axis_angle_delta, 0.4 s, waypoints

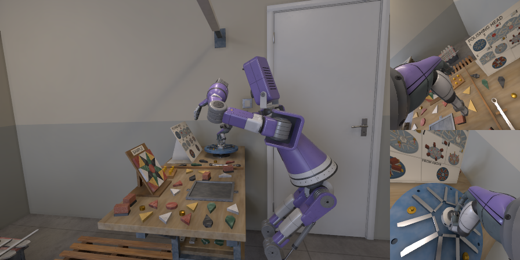R 425 -444 91, 0 1 -100, 67 -75 -1, 5, tips 18 32 106, 18 60 108, 7 44 63, -10 42 57. L 478 -79 343, 0 0 -100, -100 0 0, 96, tips 15 12 123, 21 -106 124, 4 -106 125, -13 -107 122. Base. Camera 228 1347 480, 22 -96 -15, -98 -21 -5

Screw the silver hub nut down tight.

right position: -0.1 0.2 -0.1; rotation: -0.01 0.00 -1.00 39.6; gripper: 0.0; thumb: 0.0 1.0 -0.5; index: 0.2 -1.3 -0.7; middle: 0.0 0.1 -0.1; ring: 0.0 0.2 -0.1
left position: 0.0 0.0 0.0
base: 0.0 0.0 0.0
